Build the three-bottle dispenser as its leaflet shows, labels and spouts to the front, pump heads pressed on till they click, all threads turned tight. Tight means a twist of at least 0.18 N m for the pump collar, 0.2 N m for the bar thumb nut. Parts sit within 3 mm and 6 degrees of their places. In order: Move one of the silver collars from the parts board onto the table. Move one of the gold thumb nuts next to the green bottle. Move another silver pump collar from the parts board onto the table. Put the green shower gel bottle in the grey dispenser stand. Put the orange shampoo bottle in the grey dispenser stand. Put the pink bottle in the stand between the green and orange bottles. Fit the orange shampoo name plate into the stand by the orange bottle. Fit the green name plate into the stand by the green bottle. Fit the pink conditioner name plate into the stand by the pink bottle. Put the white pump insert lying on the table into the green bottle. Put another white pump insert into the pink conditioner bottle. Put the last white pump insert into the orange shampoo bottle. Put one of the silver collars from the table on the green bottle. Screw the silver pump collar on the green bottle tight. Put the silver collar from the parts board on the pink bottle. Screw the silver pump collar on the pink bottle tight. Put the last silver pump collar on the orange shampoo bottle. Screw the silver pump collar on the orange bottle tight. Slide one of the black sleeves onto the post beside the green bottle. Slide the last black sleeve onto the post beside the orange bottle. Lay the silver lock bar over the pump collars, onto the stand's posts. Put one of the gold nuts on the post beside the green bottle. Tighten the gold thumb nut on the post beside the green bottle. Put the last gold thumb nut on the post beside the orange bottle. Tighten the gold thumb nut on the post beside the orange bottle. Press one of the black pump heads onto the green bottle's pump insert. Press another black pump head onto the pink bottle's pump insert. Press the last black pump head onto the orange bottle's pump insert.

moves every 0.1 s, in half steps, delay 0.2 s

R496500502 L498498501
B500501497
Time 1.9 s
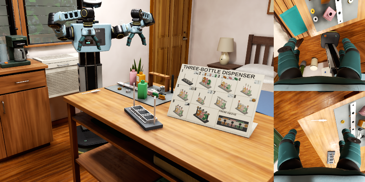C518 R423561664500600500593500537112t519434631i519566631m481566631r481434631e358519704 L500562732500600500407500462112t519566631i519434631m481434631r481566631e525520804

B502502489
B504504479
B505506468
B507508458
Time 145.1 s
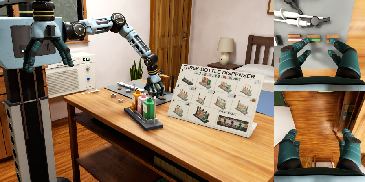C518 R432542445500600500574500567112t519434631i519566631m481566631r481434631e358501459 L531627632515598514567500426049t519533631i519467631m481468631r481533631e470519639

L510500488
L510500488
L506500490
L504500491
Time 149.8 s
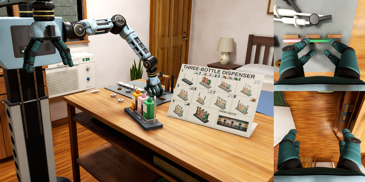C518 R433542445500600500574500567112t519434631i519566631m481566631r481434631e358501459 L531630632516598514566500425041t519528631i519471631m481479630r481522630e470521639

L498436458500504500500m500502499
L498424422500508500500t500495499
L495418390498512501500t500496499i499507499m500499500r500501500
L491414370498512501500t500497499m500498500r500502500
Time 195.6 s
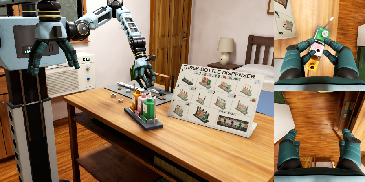C518 R439542437500600500574500567112t519434631i519566631m481566631r481434631e365501451 L515589555523588458436482426022t518519631i519481631m481482631r481519631e468496631

L528490641479382533500
L535504646477382530500
L543518649476382528500
L549534646474382525500
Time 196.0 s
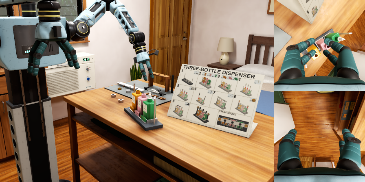C518 R439542437500600500574500567112t519434631i519566631m481566631r481434631e365501451 L518585575530589466497465406022t518519631i519481631m481482631r481519631e457487633

L554548643473384523500
L560560638472384519500
L564570631470384516500
L564580624468384512500
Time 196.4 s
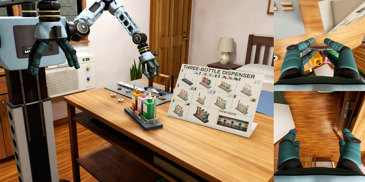C518 R439542437500600500574500567112t519434631i519566631m481566631r481434631e365501451 L526590598535590474558457431022t518519631i519481631m481482631r481519631e455488635

L563586614467384510500
L561590601463382508500
L559590587463382506500
L549584569465396502500
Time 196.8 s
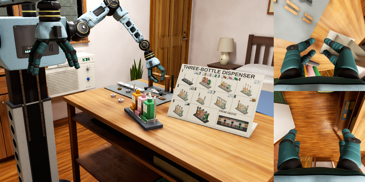C518 R439542437500600500574500567112t519434631i519566631m481566631r481434631e365501451 L537602618541589482589456488022t518519631i519481631m481481631r481519631e462496636

L537570550473420500500
L523548531484448499500
L511528517
L504512507497488499500
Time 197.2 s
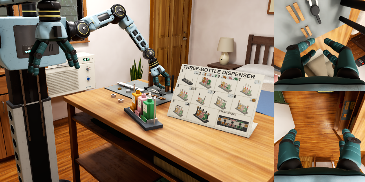C518 R439542437500600500574500567112t519434631i519566631m481566631r481434631e365501451 L546615630547588490580463546022t518519631i519481631m481481631r481519631e470508635

L499504503
hold
hold
hold
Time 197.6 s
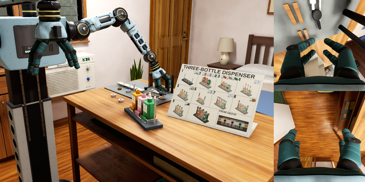C518 R439542437500600500574500567112t519434631i519566631m481566631r481434631e365501451 L548619632548588492574465557022t518519631i519481631m481481631r481519631e472511634

B495500500
B483500500
B468500500
B459500500
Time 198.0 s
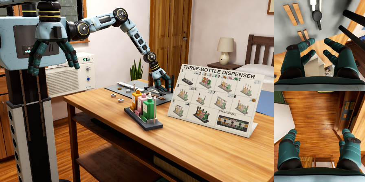C518 R439543437500600500574500567112t519434631i519566631m481566631r481434631e364501451 L547619633547588493574465557022t518519631i519481631m481481631r481519631e472511634

B459500501
B469500501
B485500500
hold
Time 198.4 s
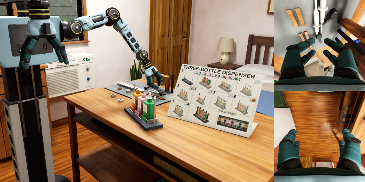C518 R426541452501600499574500567112t519434631i519566631m481566631r481434631e353500463 L534618647548587492574464558022t518519631i519481631m481481631r481519631e461511646

hold
hold
hold
hold
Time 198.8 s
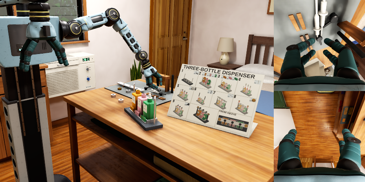C518 R427543451499600500574500567112t519434631i519566631m481566631r481434631e352501466 L535619646547588493574465557022t518519631i519481631m481481631r481519631e459511648

hold
hold
hold
hold
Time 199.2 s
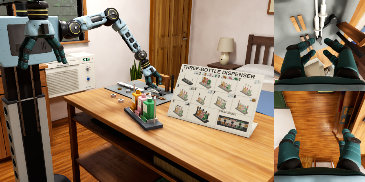C518 R425542452500600500574500567112t519434631i519566631m481566631r481434631e351501465 L534619647548587492574465557022t518519631i519481631m481481631r481519631e459511649

hold
hold
hold
hold
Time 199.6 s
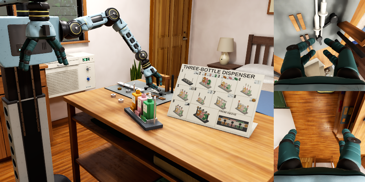C518 R426542452500600500574500567112t519434631i519566631m481566631r481434631e351501466 L534619647548588492574465557022t518519631i519481631m481481631r481519631e459511649

L502514499
L507532501499502498500
L510548502
L512556501
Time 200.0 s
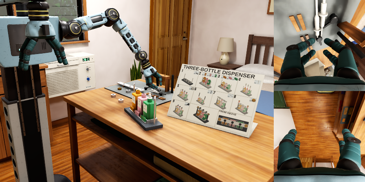C518 R426542452500600500574500567112t519434631i519566631m481566631r481434631e351501466 L534620647548588492574465557022t518519631i519481631m481481631r481519631e459511649

L509546500
L506534499
hold
hold
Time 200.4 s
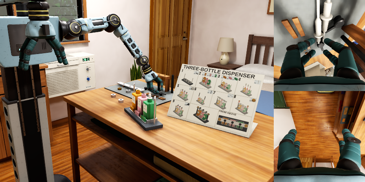C518 R426542452500600500574500567112t519434631i519566631m481566631r481434631e351501466 L537628647548587491574465557022t518519631i519481631m481481631r481519631e461520649

Li500499501
hold
Li500498501
hold
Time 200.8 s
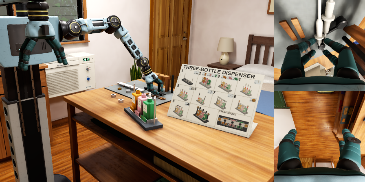C518 R426542452500600500574500567112t519434631i519566631m481566631r481434631e351501466 L537629647548587492574464557020t518519631i519483630m481481631r481519631e462522649

Lt501495500i500503501m500504500r500496500
hold
Lt500495500i500504500r500496500
L498500501t500495500i500504500m500504500r500496500
Lt500495500i500504500m500504500r500496500
Lt500499500i500499500r500496500
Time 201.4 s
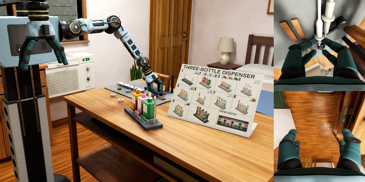C518 R426542452500600500574500567112t519434631i519566631m481566631r481434631e351501466 L537630647548587492574464557012t519515631i519486631m481485631r481515631e462522649

Lm500504500r500496500
Lm500504500r500496500
Lm500504500r500496500
Lm500504500r500496500
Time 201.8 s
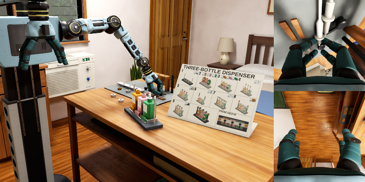C518 R426542452500600500574500567112t519434631i519566631m481566631r481434631e351501466 L537630647548587492574464557010t519513632i519487631m481489631r481511631e462522649

Lm500504500r500496500
Lt500498499m500501500r500499500
Lt500490496i500512495m500512494r500488494
Lt500482491i500524487m500523485r500476485
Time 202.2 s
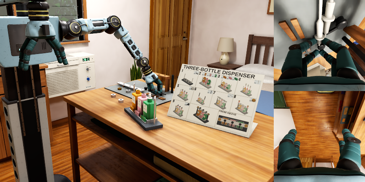C518 R426542452500600500574500567112t519434631i519566631m481566631r481434631e351501466 L537630647548587492574464557010t519513631i519487631m481493631r481507631e462522649

Lt500478488i500532480m500530478r500469478
Lt500485493i500525487m500522486r500477486
Lt500492497i500516493m500513493r500486493
Lt500493497i500515494m500512494r500487493
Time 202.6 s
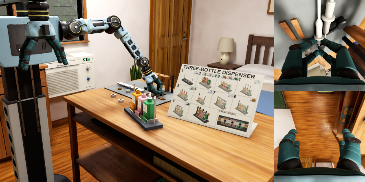C518 R426542452500600500574500567112t519434631i519566631m481566631r481434631e351501466 L537630647548587492574464557006t519510630i519488630m481495629r481505630e462522649

Lt500492497
hold
hold
L495496498
L494494497
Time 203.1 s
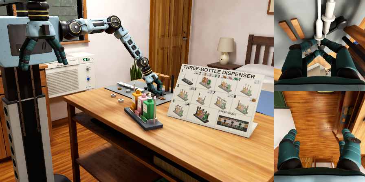C518 R426542452500600500574500567112t519434631i519566631m481566631r481434631e351501466 L537630647548587492574464557007t519511630i519488630m481494630r481505630e462522649

L492492493
L489490492
L490484494
L493474495
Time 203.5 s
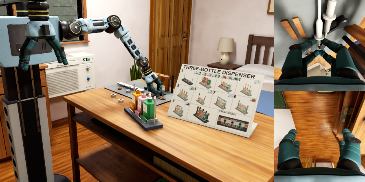C518 R426542452500600500574500567112t519434631i519566631m481566631r481434631e351501466 L537629646548587492574464557007t519511630i519488630m481494630r481505630e462521648

L495462498
L496452500
L497444499500500500500
L497446499
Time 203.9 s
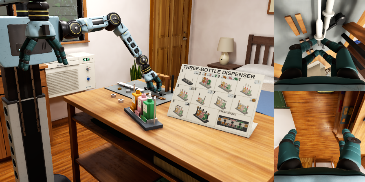C518 R426542452500600500574500567112t519434631i519566631m481566631r481434631e351501466 L536625645548587492574464557007t519511630i519488630m481494630r481505630e461518648

L498458501
hold
hold
hold
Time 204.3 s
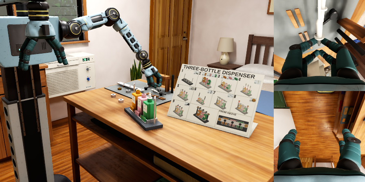C518 R426542452500600500574500567112t519434631i519566631m481566631r481434631e351501466 L536618645549587492574464557007t519511630i519488630m481494630r481505630e460511648

hold
B498496500
B491485500
B483473500
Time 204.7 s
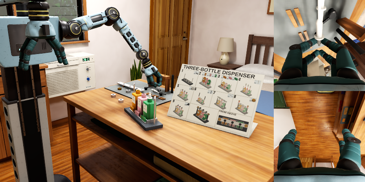C518 R426542452500600500574500567112t519434631i519566631m481566631r481434631e351501466 L536617645548587492574464557007t519511630i519488630m481494630r481505630e460510648

B479465500
B479464500
B483472500
B492486500
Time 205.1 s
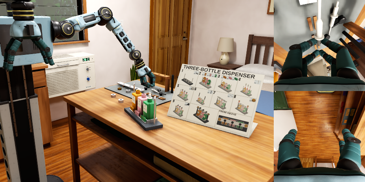C518 R412542449500600500574500567112t519434631i519566631m481566631r481434631e339501463 L522617642548587492574464557007t519511630i519488630m481494630r481505630e448509646

hold
hold
hold
Lt500492497i500516493
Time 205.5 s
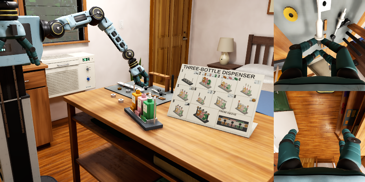C518 R406542447500600500574500567112t519434631i519566631m481566631r481434631e332501462 L516617641548587492574464557007t519511630i519488630m481494630r481505630e440511644

hold
hold
hold
hold
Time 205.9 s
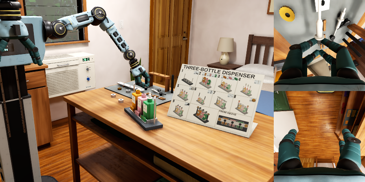C518 R405542447500600500574500567112t519434631i519566631m481566631r481434631e331501461 L516616641549587492574464557007t519511631i519488630m481494630r481505630e440510644

hold
hold
L493494499
hold
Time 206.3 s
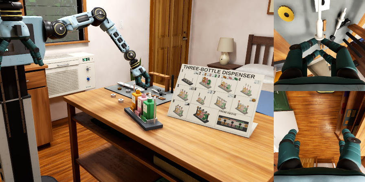C518 R407542448500600500574500567112t519434631i519566631m481566631r481434631e332501462 L517617641548587492574464557007t519511631i519488630m481494630r481505630e440510644

hold
L494482492500496496500
L487464480496490488500
L473436453492476472500
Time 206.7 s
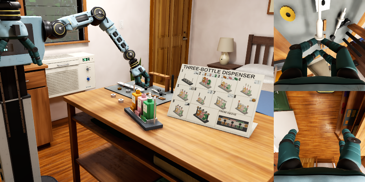C518 R406542448500600500574500567112t519434631i519566631m481566631r481434631e332501461 L516617641548587492574464557007t519511631i519488630m481494630r481505630e440510644

L460414424489464456500
L451402401484458447500t500491496i500517491m500514492r500485492
L448398387480458445500t500488495i500520489m500518490r500482490
L451400379480462448500t500486494i500523487m500521488r500479487
